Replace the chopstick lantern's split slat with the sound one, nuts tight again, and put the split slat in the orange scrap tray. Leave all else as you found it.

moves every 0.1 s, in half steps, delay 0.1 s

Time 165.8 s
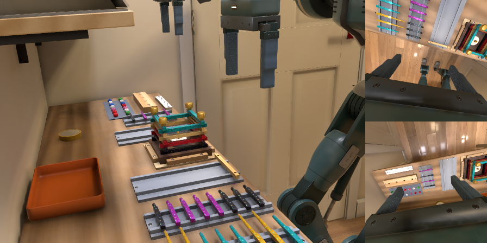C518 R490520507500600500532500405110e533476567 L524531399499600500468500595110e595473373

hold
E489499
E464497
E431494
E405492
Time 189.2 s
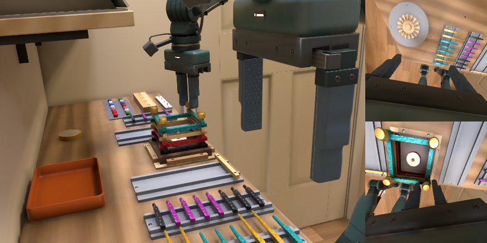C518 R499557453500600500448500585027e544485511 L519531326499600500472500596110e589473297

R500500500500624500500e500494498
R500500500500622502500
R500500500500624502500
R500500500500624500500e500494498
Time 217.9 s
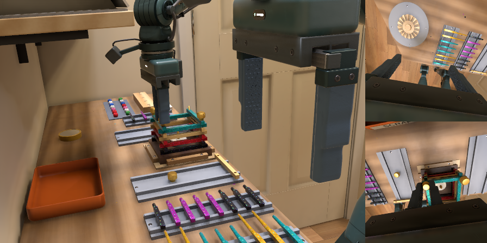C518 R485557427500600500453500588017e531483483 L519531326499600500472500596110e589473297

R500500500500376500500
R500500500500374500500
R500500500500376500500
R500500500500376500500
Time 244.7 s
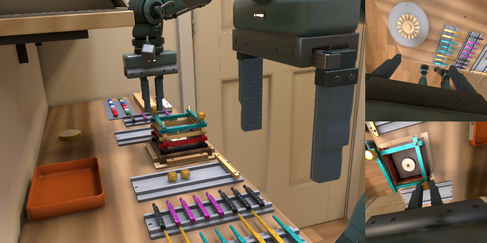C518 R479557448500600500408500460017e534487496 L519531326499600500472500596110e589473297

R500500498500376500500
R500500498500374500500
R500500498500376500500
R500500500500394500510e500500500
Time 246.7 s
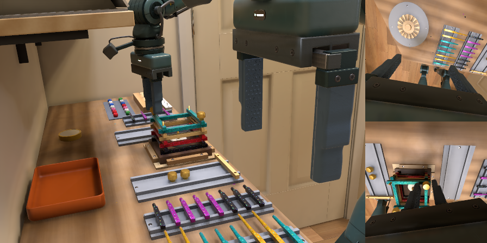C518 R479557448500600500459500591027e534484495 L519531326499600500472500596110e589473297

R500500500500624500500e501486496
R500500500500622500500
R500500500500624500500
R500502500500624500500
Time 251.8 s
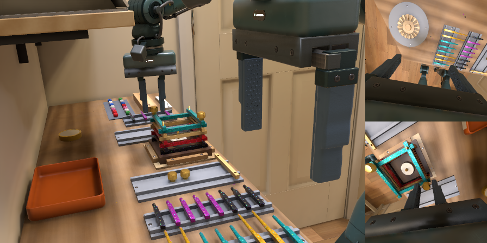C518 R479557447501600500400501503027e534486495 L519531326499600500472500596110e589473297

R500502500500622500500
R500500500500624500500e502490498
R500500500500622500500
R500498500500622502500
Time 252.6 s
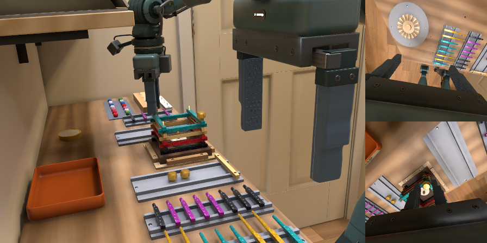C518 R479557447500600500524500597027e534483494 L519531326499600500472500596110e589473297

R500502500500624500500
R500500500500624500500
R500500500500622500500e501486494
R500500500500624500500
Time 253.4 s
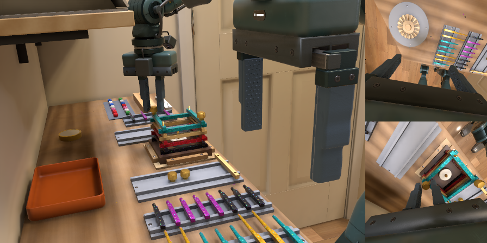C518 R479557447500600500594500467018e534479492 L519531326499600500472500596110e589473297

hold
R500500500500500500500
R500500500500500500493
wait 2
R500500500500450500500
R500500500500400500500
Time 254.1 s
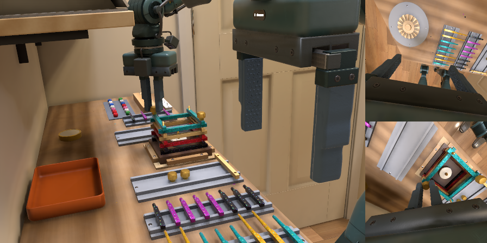C518 R479557447500600500593500462017e534479492 L519531326499600500472500596110e589473297

R500500500500378500500e501504504
R500500500500376500500
R500500500500376500500
R500500500500376500500
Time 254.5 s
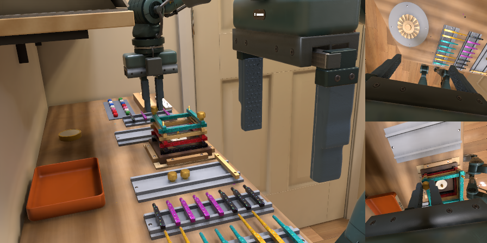C518 R479557448500600500592500540017e534481493 L519531326499600500472500596110e589473297

R500500500500378500500
R500500500500378500500
R500500500500376500500
R500500500500376500500e498504498
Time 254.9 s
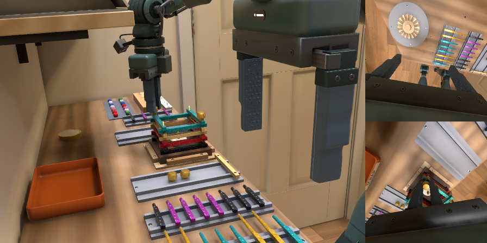C518 R479557448500600500526500597017e534483494 L519531326499600500472500596110e589473297

R500500500502374500500
R500500498502376500500
R500500500500376500500
R500500500500376500500
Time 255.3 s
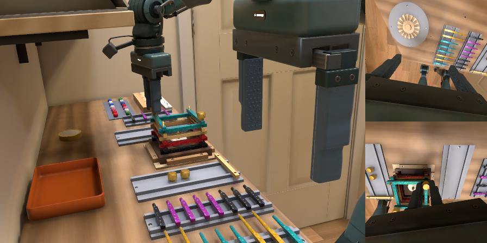C518 R479557448500600500441500581017e534485495 L519531326499600500472500596110e589473297

R500500498500376500500e498504498
R500500498500376500500
R502500498500376500500
R502500498500376498500
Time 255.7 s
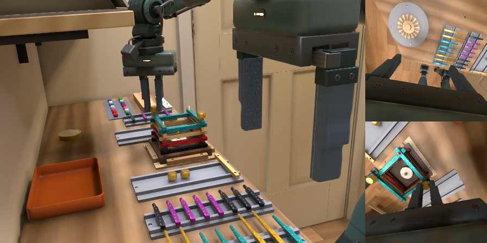C518 R479557448500600500400500503017e534486495 L519531326499600500472500596110e589473297

R502500500500376498500
R500500500500374498500e500504500
R500502500500376500500
R500500498500376500500
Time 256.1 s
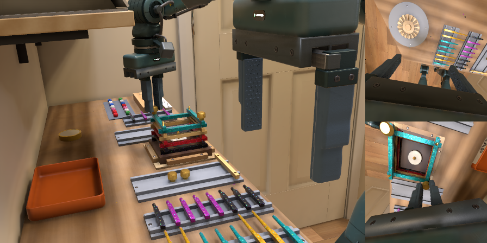C518 R479557448500600500435500424017e534488496 L519531326499600500472500596110e589473297

R500500498500376500500
R502500498500394498510e500498498
R502500500500476500500
R500500500500566500500
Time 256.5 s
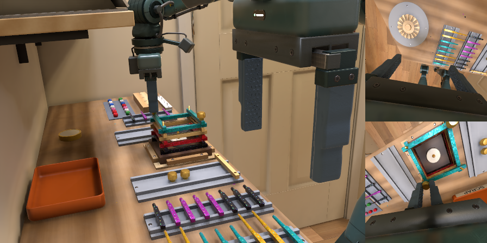C518 R479557448500600500515500401019e534489496 L519531326499600500472500596110e589473297

R498500502500614500500
R500500500500624500500
R500500500500622500500
R500500500500622500500e499488496
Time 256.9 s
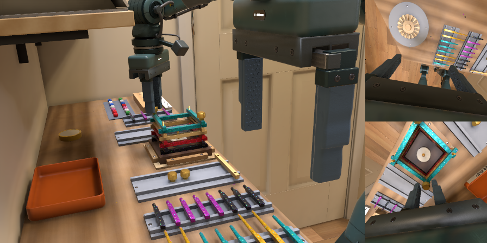C518 R479557448500600500453500412027e534488496 L519531326499600500472500596110e589473297

R500500500500622500500
R500500500500622500500
R500500500500624500500
R498500500500624502500
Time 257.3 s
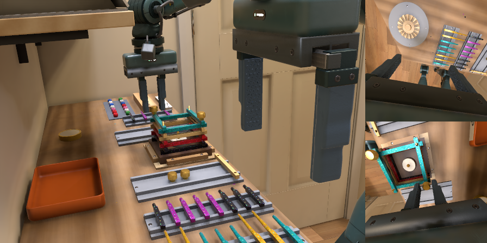C518 R479557447500600500402500481027e534486495 L519531326499600500472500596110e589473297

R500500500500624502500
R500500500500624500500e499490496
R500500500500624500500
R500500500500622500500
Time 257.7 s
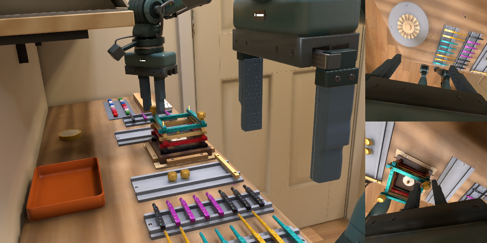C518 R479557448500600500424500565027e534485495 L519531326499600500472500596110e589473297

R500500500500624500500
R500500500500624500500e501486496
R500500500500624500500
R500498500500622500500
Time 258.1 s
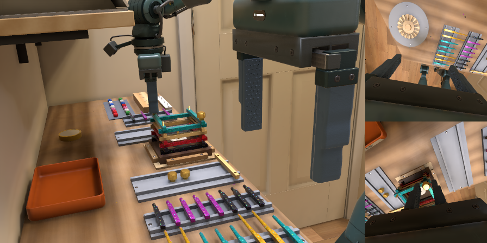C518 R479557448500600500504500600027e534483494 L519531326499600500472500596110e589473297

R500500500500624500500
R500500500500624500500
R500500500500622500500
R500500500500622500500
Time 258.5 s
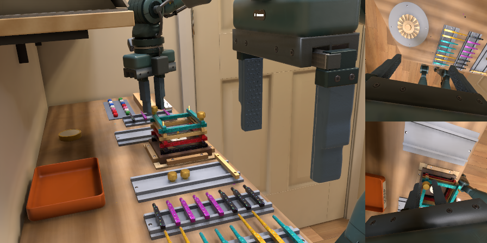C518 R479557447500600500580500560027e534482494 L519531326499600500472500596110e589473297

R500500500500622500500e500484492
R500500500500614500484
R500500500502576500500
R500500500500536500500
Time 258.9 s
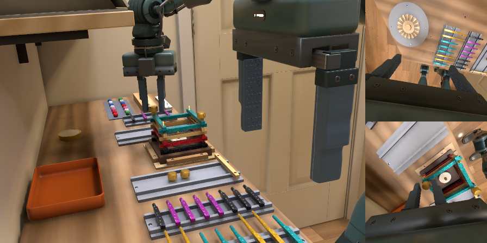C518 R479557447500600500597500478024e534479492 L519531326499600500472500596110e589473297

hold
hold
R500500500500500500492
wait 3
R500500500500450500500
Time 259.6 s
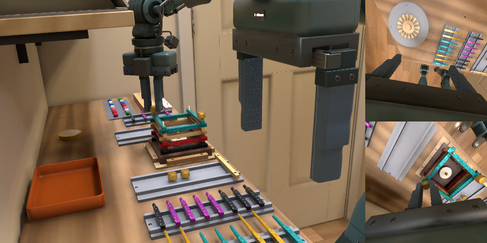C518 R479557447500600500593500462017e534479492 L519531326499600500472500596110e589473297

R500500500500400500500
R500500500500376500500
R500500500500376500500
R500500500500376500500
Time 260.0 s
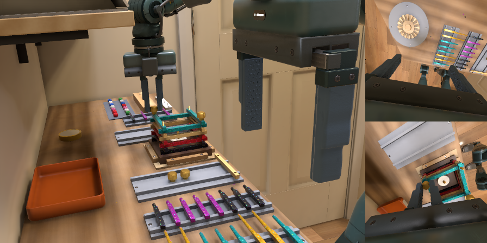C518 R479557447500600500598500518017e534481493 L519531326499600500472500596110e589473297

R500500500500376500500e500502502
R500500500500378500500
R500500500502376500500
R500500500500374500500
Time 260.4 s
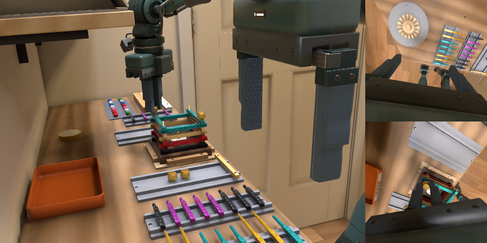C518 R479557448500600500547500588017e534482494 L519531326499600500472500596110e589473297

R500500500500376500500
R500500500500378500500
R500500498500376500500
R500500498500374500500e500502500
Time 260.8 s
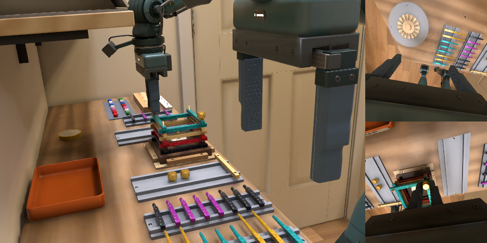C518 R479557448500600500460500592017e534485495 L519531326499600500472500596110e589473297

R500500498500376500500
R500500498500376500500
R500500498500378500500
R500500498500376500500
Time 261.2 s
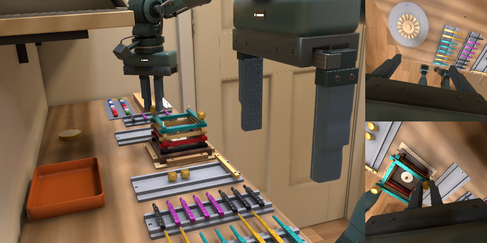C518 R479557448500600500403500526017e534486495 L519531326499600500472500596110e589473297

R502500498500374500500e498502498
R502500498500376498500
R502500498500374498500
R502502498500374500500
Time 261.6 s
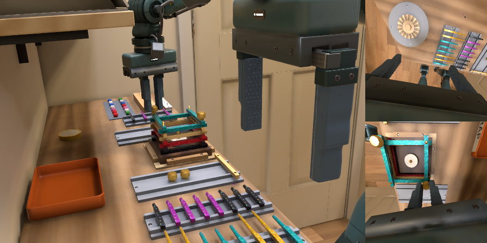C518 R479556448500600500420500441017e534487495 L519531326499600500472500596110e589473297

R500502500500376500500
R502502500500376498500e500502500
R502500500500384498500
R502500500500424500500
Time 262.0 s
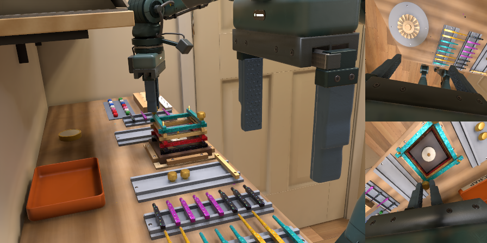C518 R479557448500600500497500400017e534488496 L519531326499600500472500596110e589473297

R500500500500470500500
hold
hold
R500496500
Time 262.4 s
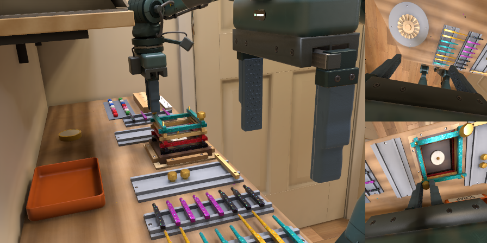C518 R479557448500600500530500405017e534489496 L519531326499600500472500596110e589473297

R500494500
hold
hold
hold
R503478493500514500500
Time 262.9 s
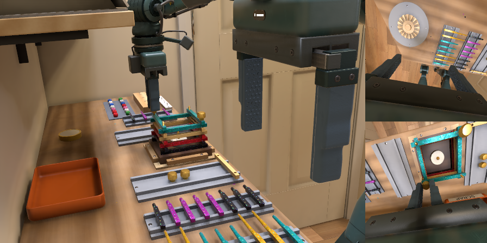C518 R479556448500600500530500404017e534488496 L519531326499600500472500596110e589473297

R507462486500532500500
R520464466500562500500
R530482447500590500500
R536492434500604500500e490482471
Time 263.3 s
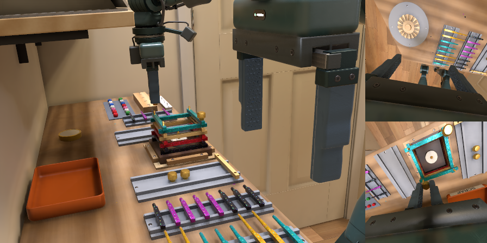C518 R481550444500600500506500400017e534486495 L519531326499600500472500596110e589473297

R536498434500606500500e490482467
R536500434500608500500e489486465
R538500433498608500500e489490465
R538502433498608500500e491488465
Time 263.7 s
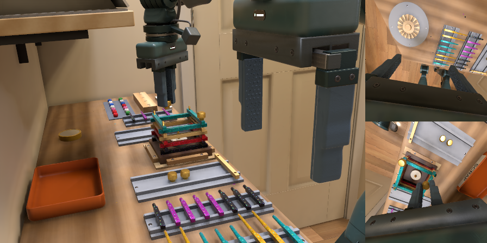C518 R488549430500600501436500423017e532483489 L519531326499600500472500596110e589473297

R536502434500606500500
R536500434500606500500
R536502436500608500500
R530520447498606500500
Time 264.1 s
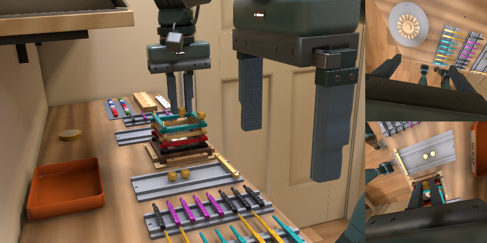C518 R496550416500600500400500491017e530480480 L519531326499600500472500596110e589473297

R522540459498606500500e492504461
R512560477500608500500e494510471
R502568491500606500500
R500574500500598500500
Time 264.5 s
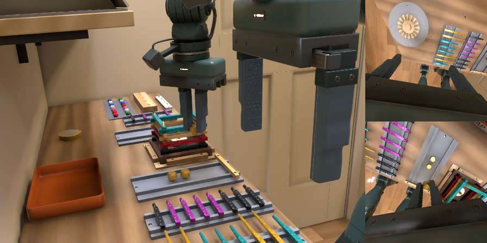C518 R501557407500600500422500563017e529481473 L519531326499600500472500596110e589473297

R500570502500584500500
R502558500500552502500
R500540500
R500520500500504500500
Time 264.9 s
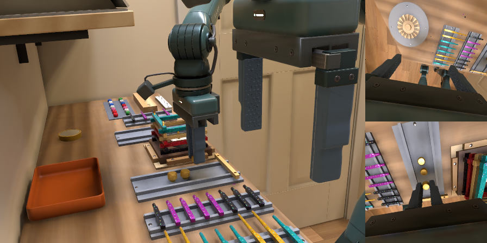C518 R501571407500600500470500595017e528487470 L519531326499600500472500596110e589473297

R500506500
hold
hold
R500508500
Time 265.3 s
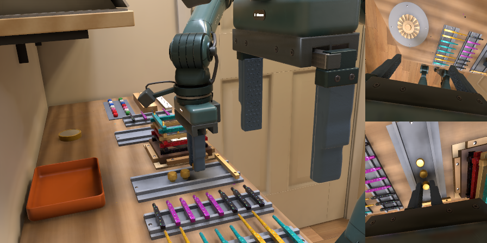C518 R501574407500600500472500596017e528488469 L519531326499600500472500596110e589473297

R500514500
R500516500
R500510500
hold
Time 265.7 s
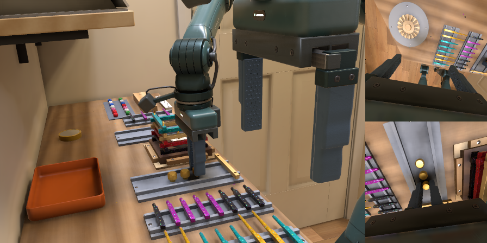C518 R501577407500600500472500596017e528490469 L519531326499600500472500596110e589473297

R500502500500500500510
hold
hold
hold
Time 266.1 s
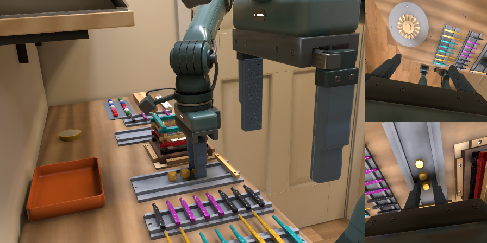C518 R501577407500600500472500596027e527490469 L519531326499600500472500596110e589473297

R500496500
R500478500500502500500
R500454500500512500500
R500430500500548502500
R500416502500584500500e511440512
